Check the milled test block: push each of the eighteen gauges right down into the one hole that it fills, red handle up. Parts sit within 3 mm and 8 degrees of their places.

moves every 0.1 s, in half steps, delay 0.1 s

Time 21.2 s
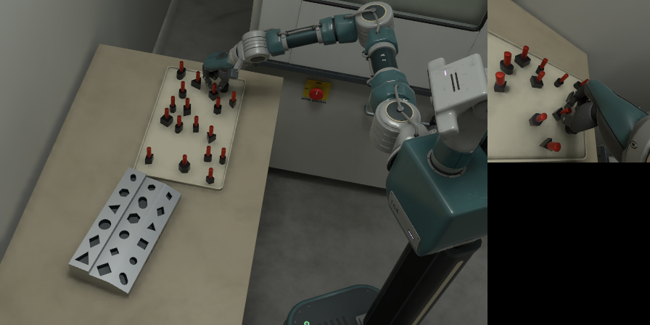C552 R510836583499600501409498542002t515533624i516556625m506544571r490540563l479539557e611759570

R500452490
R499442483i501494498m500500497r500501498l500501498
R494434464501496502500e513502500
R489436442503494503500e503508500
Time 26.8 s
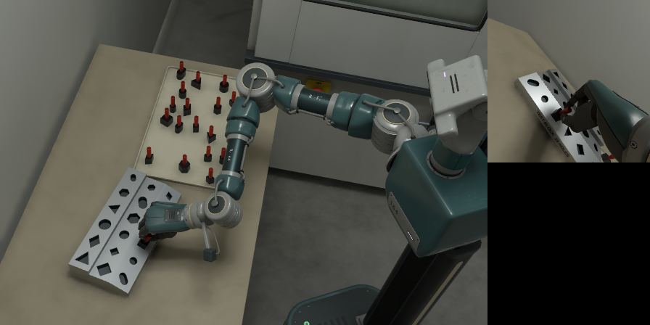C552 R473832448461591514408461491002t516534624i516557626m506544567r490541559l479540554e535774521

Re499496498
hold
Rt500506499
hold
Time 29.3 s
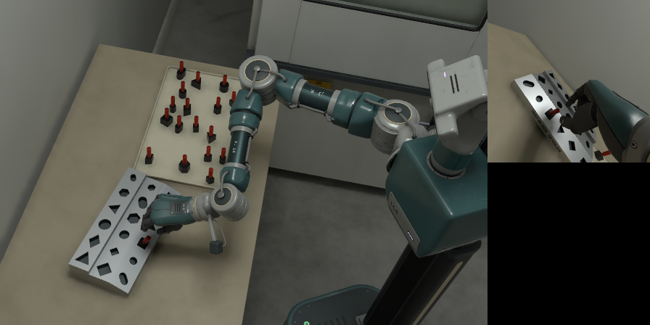C552 R477825451461591514408462491011t515528624i515565625m506543572r490541564l479539558e537769526

R516486601497490490500r500499501l500500501
R515490609497484487500
R513494614496482485500
R510498613496484483500r500500501
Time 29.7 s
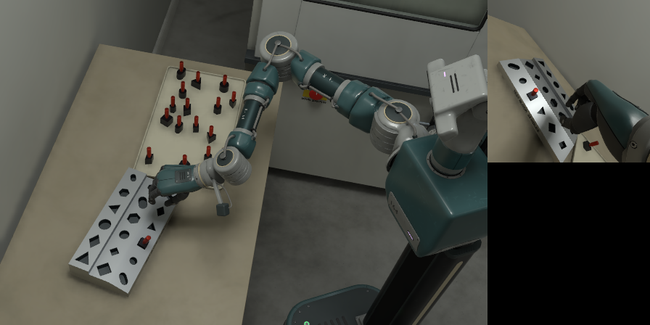C552 R480822471467594510406468485011t515528624i515565625m506544574r490541565l479539559e551765545

R509502615496484483500
R507502613497484484500
R509502615497484484500
R509502615497484484500
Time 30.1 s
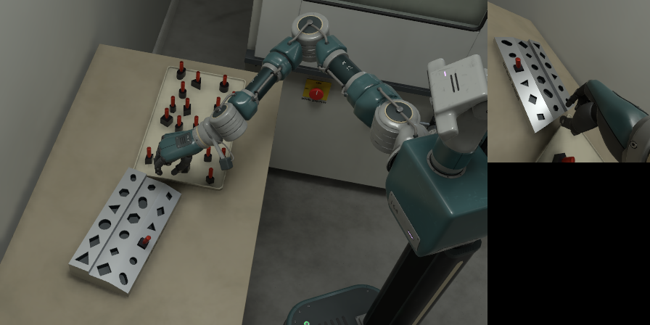C552 R482823494477597504406479474011t515528624i515565625m506544574r490541566l478539560e570762559

R509502615499482483500
R509504612499482483500
R509504612499482483500
R509504609500484484500
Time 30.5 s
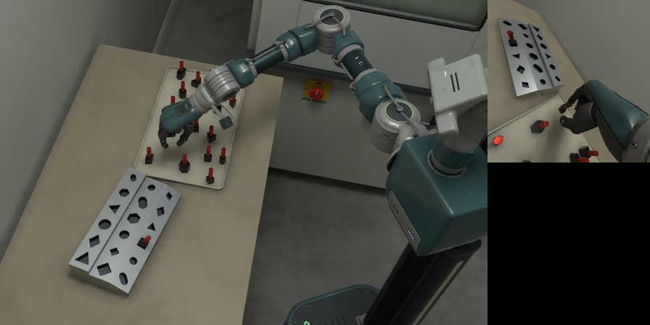C552 R484824518489599501408490463011t515528624i515565625m506544574r490541566l478539560e583760565

R509506602501486489500
R508506589501490492500
R508506573501494494500
R507506556
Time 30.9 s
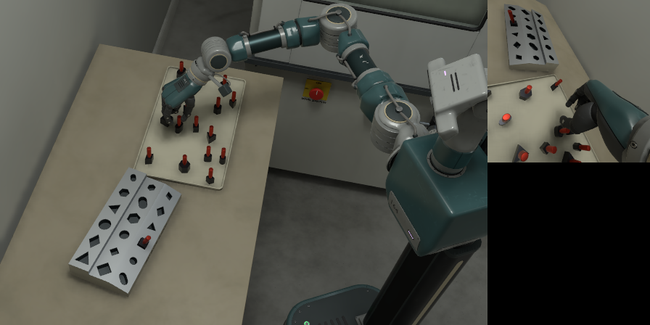C552 R485825540497600500411497455011t515528624i515565625m506544574r490541566l478539560e586760566

R505508535502498499500
R506512516
R503510503
R502506499
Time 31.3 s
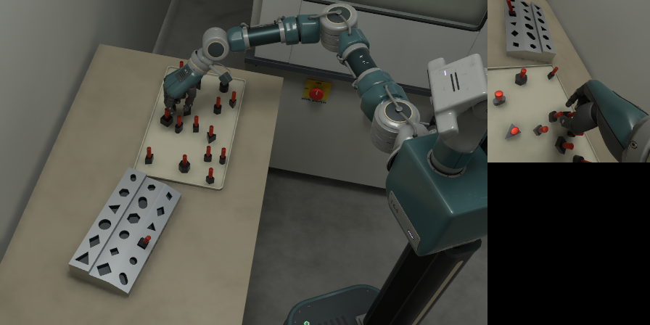C552 R486827549499600500412499453011t515528624i515565625m506544574r490541566l478539560e586760566

R503502497
hold
hold
hold
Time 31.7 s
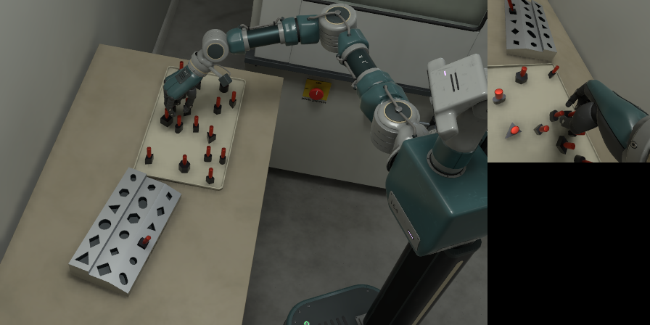C552 R486829549499600500412499453011t515528624i515565625m506544574r490541566l478539560e586760566

hold
R502510499
R500522500500502500500
R500532500
R502534499
